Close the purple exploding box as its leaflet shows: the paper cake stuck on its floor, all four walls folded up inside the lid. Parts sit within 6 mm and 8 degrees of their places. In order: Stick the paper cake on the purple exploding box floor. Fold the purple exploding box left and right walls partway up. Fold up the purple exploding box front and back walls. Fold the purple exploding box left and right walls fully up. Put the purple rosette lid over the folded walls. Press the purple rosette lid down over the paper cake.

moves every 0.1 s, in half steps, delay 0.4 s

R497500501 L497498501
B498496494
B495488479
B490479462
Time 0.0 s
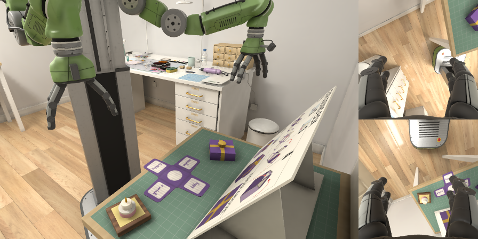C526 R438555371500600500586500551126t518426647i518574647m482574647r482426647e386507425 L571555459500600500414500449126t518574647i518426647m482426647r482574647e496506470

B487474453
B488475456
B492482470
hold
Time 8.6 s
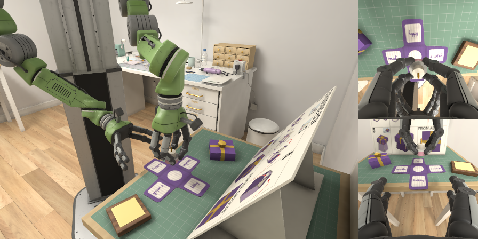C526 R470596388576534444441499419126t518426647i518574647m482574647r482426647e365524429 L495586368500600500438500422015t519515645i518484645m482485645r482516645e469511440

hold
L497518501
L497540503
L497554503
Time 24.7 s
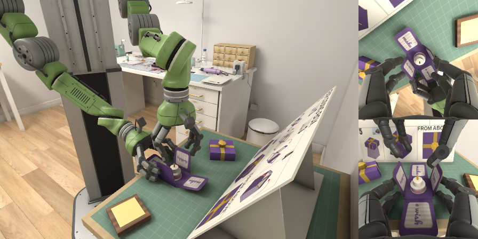C526 R490597373576534444441500419081t519451647i518549647m482549647r482451647e386526423 L498581367500600500409500458060t519538646i518462646m482463646r482538647e470510438

hold
Lt500510500i500492500
Ri500500499 Lt500513500
Lt500512500i500492500
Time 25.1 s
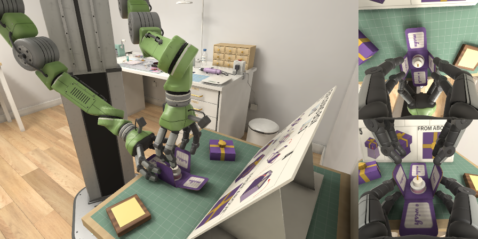C526 R490597373576534444441500419082t518451647i518548647m482549647r482451647e386526423 L499583366499600500433500426060t519538646i518462646m482463646r482538647e471508437

Lt500508500i500492500
Lt500506500i500492499
Lt499505500i500492499
Ri500500501 Lt499505500i500493500
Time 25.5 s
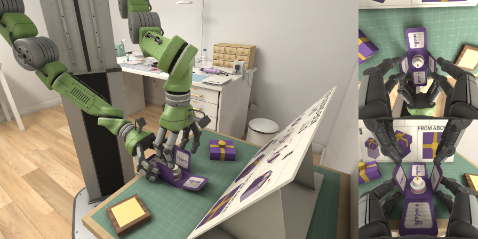C526 R490597373576534444441500419082t518451647i518549646m482549647r482451647e386526423 L499583366500600500433500426076t519548647i518456647m482463646r482538647e471508437

Lt500504500
Lt500504500i500497500
Rt501501500 Lt500504500i500497500
Ri500498500 Li500497500
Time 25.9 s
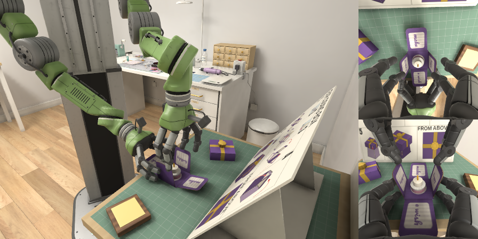C526 R490597373576534444441500419082t518451647i518549646m482549647r482451647e386526423 L499583366500600500433500426092t518555647i518447646m482463646r482538647e471508437

Lt500503500
Rt500503500i500499500m500498500r500502500 Li500498500
Rt499500500m500496500r500504500 L498500499t500502500i500498500
Lt500502500
Ri500501500m500496500r500504500 L497500501t500502500i500498500
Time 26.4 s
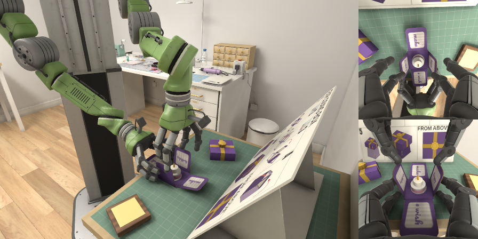C526 R490597373576534444441500419083t519451647i518550647m482549647r482451647e386526423 L499583366500600500433500426104t518561647i518442646m482463646r482538647e471508437

Rm500496500r500504500 Lt500502500i500498500
Rt500503500i500496500 L497500501t500502500
Rt500507500i500489500m500492499r500508499 L499502502t500502500i500498500
Rt500510500i500484500m500487499r500513499 L499506502500502500500t500502500
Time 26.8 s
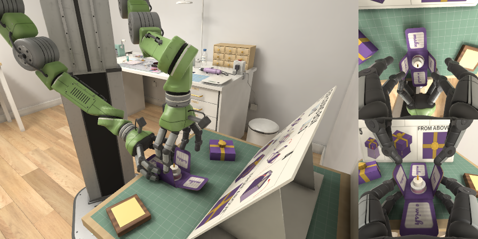C526 R490597373576534444441500419082t518451647i518549647m482546647r482454647e386526423 L499583366500600500433500426108t518564647i518440646m482463646r482538647e471508437

Rt500509500m500487499 L499508502t500502500i500498500
Rr500512499 L497514501t500502500i500498500
Rt500505500m500488499 L499522502m500495501r500505501
Rt500502499i500494499m500492499r500509499 L499526504m500494501
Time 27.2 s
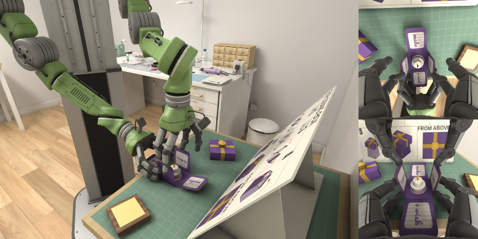C526 R490597373576534444441500419075t518455647i518545647m482543647r482457647e386526423 L499584366500600500432500426113t518567647i518438647m482463646r482537646e471509437

Rt500498500i500498500m500495500r500505500 L500530506m500495501r500505501
Rt500497500i500500499m500498500r500502500 L500530506m500495502
Rt500496500i500501500m500499500r500501500
Rt500501500i500498500m500500499r500501500
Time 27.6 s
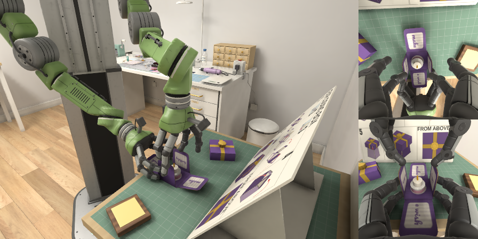C526 R490597373576534444441500419067t518459647i518542647m482541647r482458647e386526423 L498584365499600500432499427117t518569647i518436647m482469645r482531645e471509436

Ri500496500
Ri500494500m500499500
Ri500493499m500498500r500502499 L498522510498500499500
Ri500492499
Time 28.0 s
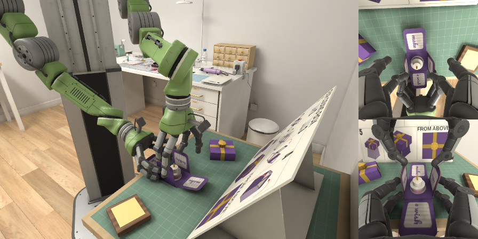C526 R490597373576534444441500419075t518456647i518546647m482543647r482457647e386526423 L498585365499600500432500427117t518569647i518436647m482473643r482533645e472509435

Ri500491499 L498520510
Ri500490500m500498500 L499512508m500492503
Ri500490499r500503500 L499502508
R501498503i500490499m500498500 L497494507
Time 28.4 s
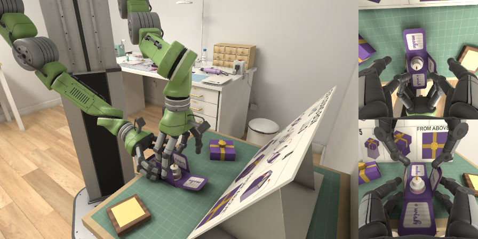C526 R490597373576534444441501420072t518458647i518546647m482543647r482457647e386526423 L498585365500600501432500427117t518569647i518436647m482477642r482534645e472509435

Ri500490499 L496490505m500495502r500504501
Ri500491500r500504500 L497490503m500500501r500505501
L497492501m500498501r500504501
Rr500504500 Lm500498500r500503500
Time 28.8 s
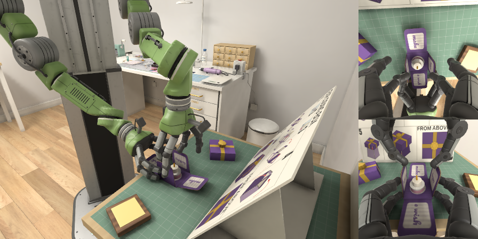C526 R490597373576534444441501420070t518458647i518544646m482542646r482457646e386526423 L499585365500600501432501427117t518569647i518436647m482473643r482533645e472509436

Rm500498500 Lm500498500
Ri500499500
Ri500501500
Ri500503500 Lt500496500m500496501r500501501
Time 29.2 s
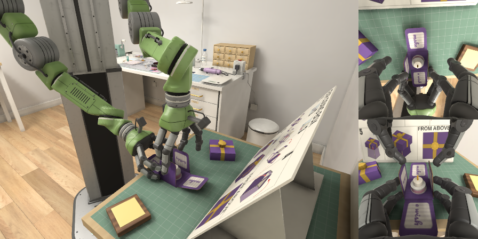C526 R490597373576534444441500419062t518458647i518536646m482542646r482458646e386526423 L499583366500600500432500427117t518569647i518436647m482470645r482536646e471508437

Ri500505500
Ri500505500 Lt500496500m500496501
Lt500495500m500497501
Lt500495500m500497501
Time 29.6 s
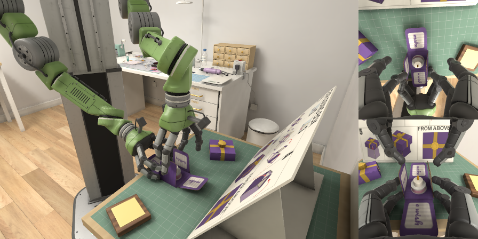C526 R490597373576534444441500419062t518458647i518536646m482542646r482458646e386525423 L499583366500600500432500427117t518569647i518436647m482469645r482536646e471508437

hold
hold
Rr500503501
hold
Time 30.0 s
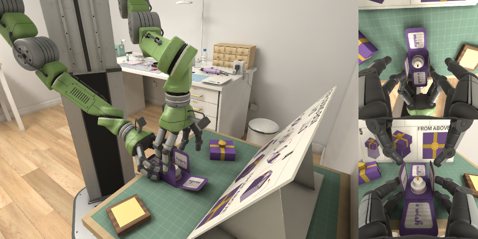C526 R490597373576534444441500419067t518458647i518541646m482542647r482458646e386525423 L498583366500600500432500427111t518562647i518436647m482464646r482537647e471508437

Rm500497501
Rm500497500r500503500
hold
Rm500496500
Rr500503499
